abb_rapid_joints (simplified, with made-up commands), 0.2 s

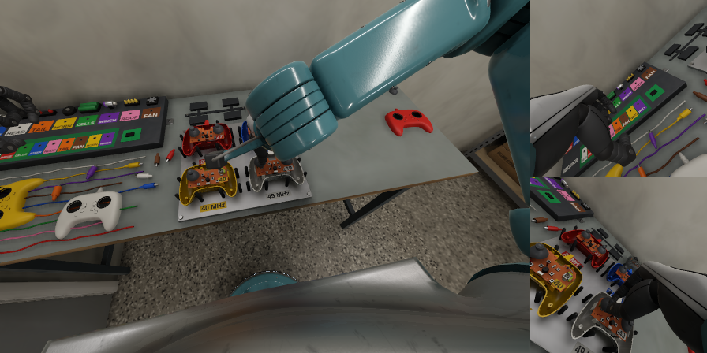R joints 123 22 -101 134 65 -90 114, 434 -48 88, 1 0 -100, 100 0 1, 1, tips 16 34 125, 16 56 126, 6 44 67. L joints 114 82 -85 116 76 -72 36, 528 390 142, 0 0 -100, -100 0 0, 28, tips 16 -17 107, 16 -77 108, 6 -43 74. Torso joints 166. Base. Camera 199 -13 400, 50 -10 -86, -19 -98 0
T_ROB_R: MoveAbsJ [123.4,22.1,-100.7,134.3,64.8,-90.3,113.9], v10, fine, tool0;
T_ROB_R: g_MoveTo 1.2;
T_ROB_R: Set_thumb [15.5,33.6,124.8];
T_ROB_R: Set_index [16.2,55.6,126.1];
T_ROB_R: Set_middle [6.4,44.1,67.5];
T_ROB_L: MoveAbsJ [114.5,82.0,-85.0,115.8,75.9,-71.7,36.1], v10, fine, tool0;
T_ROB_L: g_MoveTo 28.5;
T_ROB_L: Set_thumb [16.2,-16.8,106.6];
T_ROB_L: Set_index [15.9,-77.1,108.0];
T_ROB_L: Set_middle [6.2,-43.4,73.9];
Set_torso [165.6];
Set_base [0.0,0.0,0.0];

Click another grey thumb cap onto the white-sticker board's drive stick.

T_ROB_R: MoveAbsJ [122.2,22.3,-102.0,134.2,62.8,-89.8,114.1], v60, fine, tool0;
T_ROB_R: g_MoveTo 0.4;
T_ROB_R: Set_thumb [16.3,39.3,123.5];
T_ROB_R: Set_index [17.2,49.1,124.4];
T_ROB_R: Set_middle [6.4,44.0,67.4];
T_ROB_L: g_MoveTo 28.3;
T_ROB_L: Set_thumb [15.8,-16.5,106.3];
T_ROB_L: Set_index [15.6,-76.9,107.9];
T_ROB_L: Set_middle [6.2,-43.4,74.0];
